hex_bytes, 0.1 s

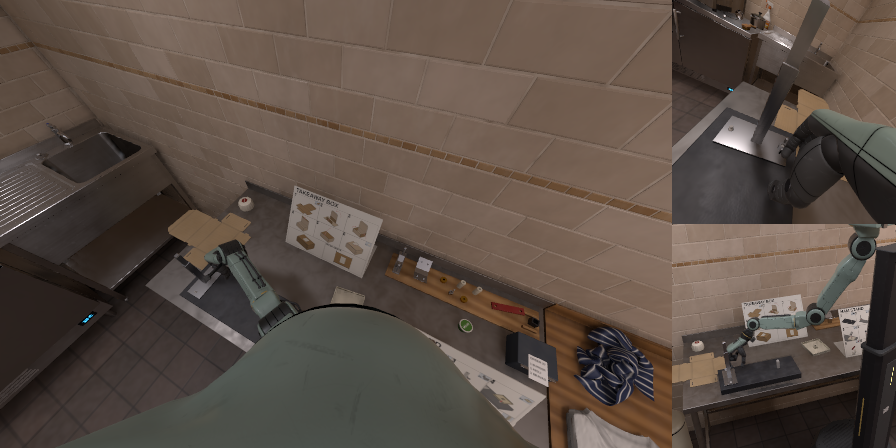R -490 890 411, -10 99 -14, -80 0 60, 25, tips 19 25 149, 20 85 149, 8 53 89, -13 48 80. Base. Head 6 53. Camera 963, 0 80 60, 100 0 0

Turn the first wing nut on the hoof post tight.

838809809800800800CA1800800800800800800800800800800800800800800800800800
